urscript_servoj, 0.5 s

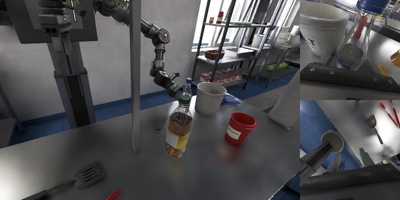R joints 119 1 -105 101 -70 26 122, 459 -1 390, 0 0 -100, 93 -36 0, 57. L joints 25 63 -85 90 50 -41 -103, 512 571 93, 84 40 -37, 43 -90 0, 85. Torso joints 847. Camera 1049 5 533, -74 43 -52, 48 88 5
servoj([2.0729, 0.0102, -1.8367, 1.7572, -1.2143, 0.4465, 2.1318]) # right
rq_move(122) # right
servoj([0.4281, 1.1062, -1.4913, 1.5698, 0.8712, -0.7208, -1.8021]) # left
rq_move(58) # left
set_torso([0.847])

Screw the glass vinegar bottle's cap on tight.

servoj([0.3401, 1.1490, -1.5276, 1.7463, 1.0920, -0.7406, -1.9804]) # left
